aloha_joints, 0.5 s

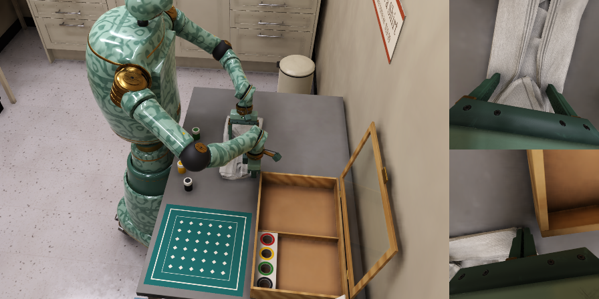R joints 73 39 -95 90 96 -81 -104, 475 -199 16, 1 5 -100, 3 -100 -5, 3. L joints 55 19 -76 93 84 -90 5, 416 -3 18, 0 -28 -96, -100 0 0, 96. Torso joints 351. Base. Camera 497 -1266 1261, -9 69 -72, 99 11 -1
[0.956, 0.328, -1.327, 1.621, 1.458, -1.563, 0.085, 0.87, 1.278, 0.678, -1.661, 1.573, 1.671, -1.414, -1.808, 0.02, 0.351, 0.000, 0.000, 0.000]

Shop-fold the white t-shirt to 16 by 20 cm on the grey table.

[0.952, 0.326, -1.328, 1.612, 1.456, -1.559, 0.078, 0.87, 1.295, 0.690, -1.669, 1.582, 1.687, -1.449, -1.796, 0.01, 0.351, 0.000, 0.000, 0.000]
